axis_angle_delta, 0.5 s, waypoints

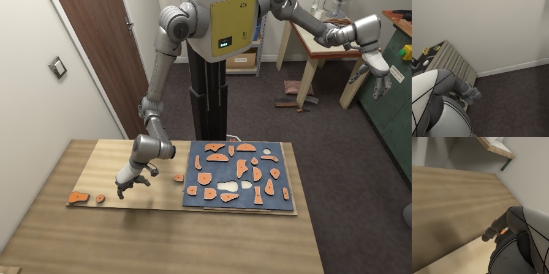R 383 -646 965, -1 1 -100, -9 -100 -1, 64, tips 10 -4 134, 16 106 136, 7 47 80, -11 43 71. L 582 340 1162, 0 0 -100, -100 0 0, 104, tips 9 10 133, 25 -112 135, 6 -113 135, -11 -113 131. Base. Camera 892 -568 1737, -58 30 -75, 51 86 -6

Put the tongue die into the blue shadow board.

right position: -10.6 -17.3 -0.1; rotation: -0.04 -0.01 -1.00 23.6; gripper: 6.4; thumb: 0.0 0.1 0.0; index: 0.0 0.0 0.0; middle: 0.0 0.0 0.0; ring: 0.0 0.0 0.0
left position: 0.0 0.0 0.0
base: 0.0 0.0 0.0
